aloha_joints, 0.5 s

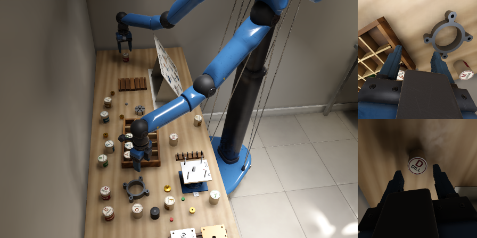R joints 49 32 52 0 -85 44, 436 -619 933, 0 0 -100, -100 5 0, 59. L joints 10 40 41 0 -81 115, 642 314 947, 0 0 -100, 82 57 0, 59. Torso joints 845. Base. Camera 863 1072 2017, -32 -63 -71, -91 41 5
[0.172, 0.699, 0.720, -0.004, -1.417, 2.012, 0.63, 0.848, 0.566, 0.912, 0.001, -1.481, 0.774, 0.63, 0.845, 0.000, 0.000, 0.000]

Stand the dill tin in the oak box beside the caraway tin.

[0.171, 0.700, 0.720, -0.004, -1.417, 2.013, 0.63, 0.853, 0.580, 0.853, 0.001, -1.438, 0.765, 0.63, 0.845, 0.000, 0.000, 0.000]
